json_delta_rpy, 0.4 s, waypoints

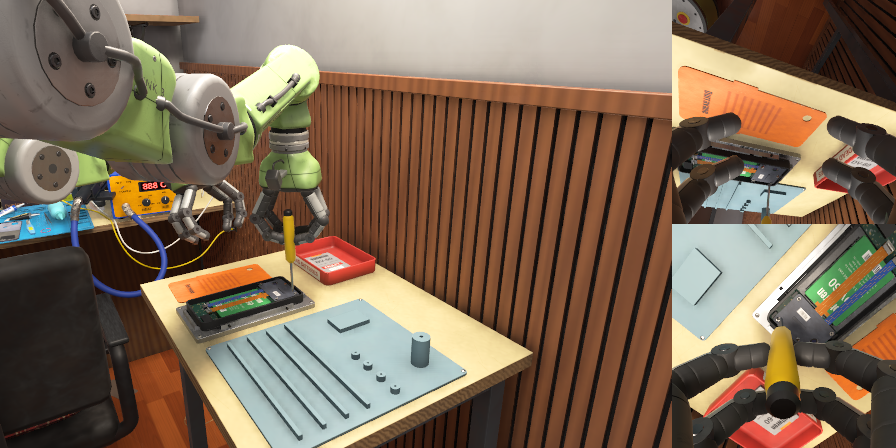R 542 130 926, 0 0 -100, -63 78 0, 11, tips 19 -14 130, 18 13 131, -18 6 130, -18 -6 130. L 506 324 895, 9 -42 -90, 98 22 0, 60, tips 18 38 138, 18 -38 139, -18 -39 139, -18 38 139. Base. Camera 116 -478 1218, 61 72 -34, 76 -65 0

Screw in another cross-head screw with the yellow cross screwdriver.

{"right": {"position": {"x": -16.5, "y": 4.1, "z": 1.1}, "rotation": {"roll": 0.0, "pitch": 0.1, "yaw": 52.9}, "grip": 0.00, "thumb": {"thumb_x": -0.1, "thumb_y": 8.3, "thumb_z": -5.0}, "index": {"index_x": 0.0, "index_y": -13.0, "index_z": -7.0}, "middle": {"middle_x": 0.0, "middle_y": -11.3, "middle_z": -7.5}, "ring": {"ring_x": 0.0, "ring_y": 11.4, "ring_z": -7.4}}, "left": {"position": {"x": -0.1, "y": -0.2, "z": 0.1}, "rotation": {"roll": 0.1, "pitch": -0.1, "yaw": 0.1}, "thumb": {"thumb_x": 0.0, "thumb_y": -0.1, "thumb_z": 0.0}, "index": {"index_x": 0.0, "index_y": -0.5, "index_z": -0.4}, "middle": {"middle_x": 0.0, "middle_y": -0.1, "middle_z": 0.1}, "ring": {"ring_x": 0.0, "ring_y": 0.4, "ring_z": 0.3}}, "base": {"forward": 0.7, "left": 0.0, "turn_left": 0.0}}
